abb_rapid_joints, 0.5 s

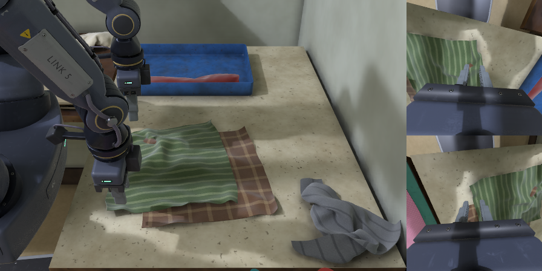R joints -12 23 -4 135 -18 22 33, 313 -131 72, 2 20 -98, 13 97 20, 26. L joints -61 39 -51 128 19 33 0, 330 117 84, -1 0 -100, -1 100 0, 24. Torso joints 489. Base. Camera 398 -712 611, 9 80 -59, 99 -11 0
T_ROB_R: MoveAbsJ [-11.7,23.3,-4.1,135.2,-18.5,22.3,32.5], vmax, fine, tool0;
T_ROB_R: g_MoveTo 25.9;
T_ROB_L: MoveAbsJ [-61.2,39.0,-51.0,127.7,19.0,33.2,-0.3], vmax, fine, tool0;
T_ROB_L: g_MoveTo 23.9;
Set_torso [488.9];
Set_base [0.0,0.0,0.0];

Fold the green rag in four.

T_ROB_R: MoveAbsJ [-12.8,22.4,-4.4,135.1,-19.2,23.4,32.9], vmax, fine, tool0;
T_ROB_R: g_MoveTo 26.5;
T_ROB_L: MoveAbsJ [-60.8,38.8,-51.1,127.1,17.9,33.6,-1.3], vmax, fine, tool0;
